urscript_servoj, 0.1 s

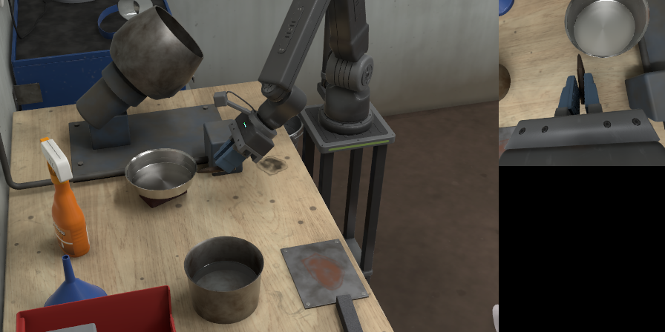R joints -43 11 121 109 -32 102, 348 225 1005, 72 -1 -70, -2 -100 0, 11. Camera 576 1381 1835, -19 -79 -58, -97 24 -1
servoj([-0.7561, 0.1888, 2.1136, 1.9091, -0.5583, 1.7745])
rq_move(224)

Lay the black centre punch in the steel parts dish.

servoj([-0.6556, 0.1918, 2.0404, 2.0061, -0.5430, 1.6158])
rq_move(255)
